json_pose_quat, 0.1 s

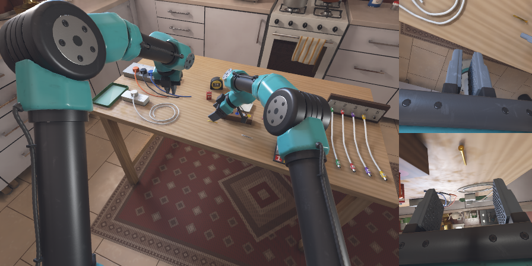R 793 80 65, 10 64 -76, -99 14 -1, 70. L 721 252 218, 24 1 -97, 2 -100 0, 13. Camera 49 15 702, 68 13 -72, 18 -98 0
{"right": {"position": [0.793, 0.080, 0.065], "rotation": [0.265, -0.616, 0.707, 0.223], "gripper": 0.070}, "left": {"position": [0.721, 0.252, 0.218], "rotation": [0.002, -0.992, -0.012, -0.123], "gripper": 0.013}}

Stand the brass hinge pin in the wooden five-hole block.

{"right": {"position": [0.792, 0.080, 0.055], "rotation": [0.266, -0.613, 0.710, 0.222], "gripper": 0.034}}
